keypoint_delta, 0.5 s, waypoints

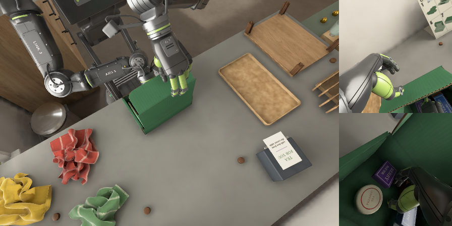R -83 723 345, -9 99 -10, 63 -2 -78, 40, tips 15 22 123, 23 76 125, 6 77 125, -10 41 63, -22 39 57. L -25 446 278, -2 100 -9, -57 7 82, 40, tips 15 -20 124, 24 -74 125, 6 -75 125, -10 -40 66, -21 -39 60. Base. Camera 741, -6 92 39, 100 6 0

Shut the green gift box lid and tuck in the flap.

R496512499493499510499502502t500496501i500500501m500499500r500500501l500500500 L511502487495500502501500494t500500500i499499500m500500500r500500499l500501500 B500500500
